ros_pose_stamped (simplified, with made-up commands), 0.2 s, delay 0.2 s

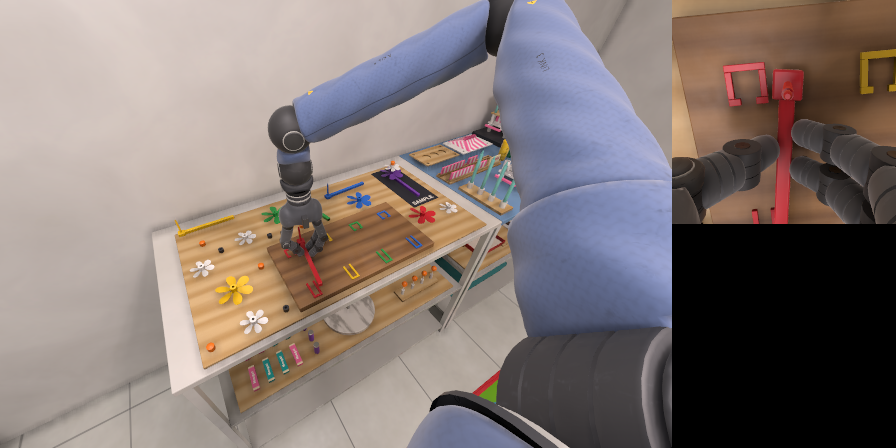R 661 -223 77, 0 -1 -100, -11 -99 1, 8, tips 0 -15 177, 15 15 178, -15 16 178. Base. Head -28 41. Camera 131 -44 659, 66 -35 -66, -47 -89 0
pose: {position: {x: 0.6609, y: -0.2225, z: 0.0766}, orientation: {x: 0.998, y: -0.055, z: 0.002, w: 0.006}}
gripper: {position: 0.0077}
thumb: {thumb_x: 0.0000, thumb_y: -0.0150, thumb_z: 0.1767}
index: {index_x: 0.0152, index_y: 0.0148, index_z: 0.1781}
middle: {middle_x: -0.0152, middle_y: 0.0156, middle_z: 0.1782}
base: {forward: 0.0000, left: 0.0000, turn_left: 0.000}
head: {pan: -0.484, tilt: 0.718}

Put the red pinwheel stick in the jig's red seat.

pose: {position: {x: 0.6495, y: -0.1970, z: 0.0645}, orientation: {x: 0.999, y: 0.033, z: -0.001, w: 0.000}}
gripper: {position: 0.0000}
thumb: {thumb_x: 0.0000, thumb_y: -0.0103, thumb_z: 0.1752}
index: {index_x: 0.0152, index_y: 0.0102, index_z: 0.1770}
middle: {middle_x: -0.0152, middle_y: 0.0126, middle_z: 0.1772}
base: {forward: 0.0000, left: 0.0001, turn_left: 0.000}
